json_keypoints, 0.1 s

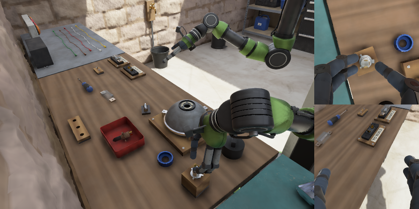R 530 -430 164, 62 -44 -65, -57 -82 0, 126, tips 0 -75 146, 12 74 147, -12 74 147. L 627 201 117, 32 1 -95, 4 -100 0, 29, tips 0 23 145, 12 -22 147, -12 -22 147. Camera 782 540 589, -13 -79 -59, -98 21 -7
{"right": {"points": [455.3, -377.6, 241.6, 572.1, -370.6, 163.9, 488.4, -490.3, 164.4], "thumb": [0.0, -74.8, 145.6], "index": [11.5, 73.7, 146.7], "middle": [-11.5, 73.6, 146.7]}, "left": {"points": [588.6, 199.3, 231.1, 627.4, 176.3, 117.2, 625.7, 225.0, 117.2], "thumb": [0.0, 23.4, 144.9], "index": [11.5, -22.5, 146.7], "middle": [-11.5, -22.4, 146.7]}}

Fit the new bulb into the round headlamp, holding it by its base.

{"right": {"points": [455.2, -377.7, 241.7, 572.0, -370.5, 163.9, 488.2, -490.3, 164.4]}, "left": {"points": [612.0, 199.3, 228.6, 627.9, 174.4, 109.5, 626.1, 225.7, 109.6], "thumb": [0.0, 25.1, 145.2], "index": [11.5, -23.5, 147.1], "middle": [-11.5, -23.5, 147.1]}}
